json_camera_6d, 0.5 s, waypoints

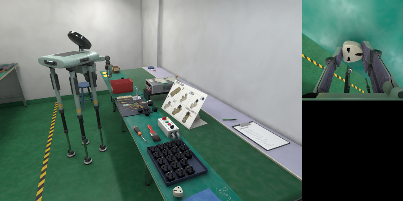R -583 -343 2537, 0 91 41, 90 18 -41, 40. Base. Camera 781, 0 -91 -41
{"arm": {"position": [-0.583, -0.343, 2.537], "rotation": [0.446, -0.367, 0.817, 0.895, 0.179, -0.408], "gripper": 0.040}, "base": [0.000, 0.000, 0.000]}

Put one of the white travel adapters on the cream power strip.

{"arm": {"position": [-0.584, -0.363, 2.528], "rotation": [0.446, -0.373, 0.814, 0.895, 0.181, -0.408], "gripper": 0.031}, "base": [0.000, 0.000, 0.000]}
